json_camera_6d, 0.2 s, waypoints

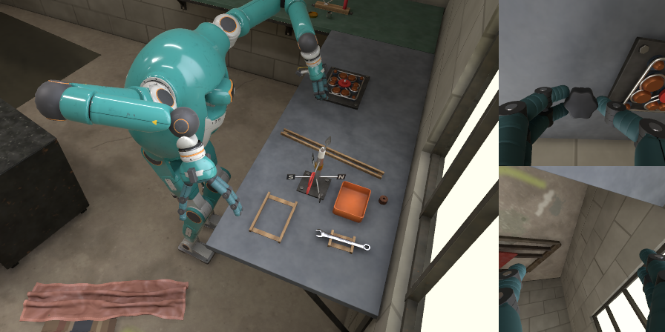R -99 114 962, 22 91 34, 96 -15 -24, 126, tips 0 -75 146, 12 74 147, -12 74 147. L 304 -296 1560, 38 67 64, 31 -74 60, 29, tips 0 24 145, 12 -22 146, -12 -22 146. Base. Camera 1075, 2 -66 -75
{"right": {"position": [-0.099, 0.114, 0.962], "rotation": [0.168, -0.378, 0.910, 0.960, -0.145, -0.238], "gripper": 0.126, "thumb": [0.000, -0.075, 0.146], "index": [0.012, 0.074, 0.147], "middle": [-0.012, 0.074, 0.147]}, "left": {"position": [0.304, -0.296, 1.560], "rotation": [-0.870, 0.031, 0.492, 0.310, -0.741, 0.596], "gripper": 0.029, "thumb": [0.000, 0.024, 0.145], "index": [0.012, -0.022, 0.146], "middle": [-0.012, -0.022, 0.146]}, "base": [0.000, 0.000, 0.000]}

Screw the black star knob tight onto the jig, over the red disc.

{"right": {"position": [-0.099, 0.114, 0.963], "rotation": [0.168, -0.377, 0.911, 0.961, -0.144, -0.237], "gripper": 0.126, "thumb": [0.000, -0.075, 0.146], "index": [0.012, 0.074, 0.147], "middle": [-0.012, 0.074, 0.147]}, "left": {"position": [0.337, -0.330, 1.595], "rotation": [-0.943, 0.205, 0.262, 0.027, -0.738, 0.674], "gripper": 0.014, "thumb": [0.000, 0.004, 0.136], "index": [0.012, -0.005, 0.141], "middle": [-0.012, -0.005, 0.141]}, "base": [0.001, 0.000, 0.000]}
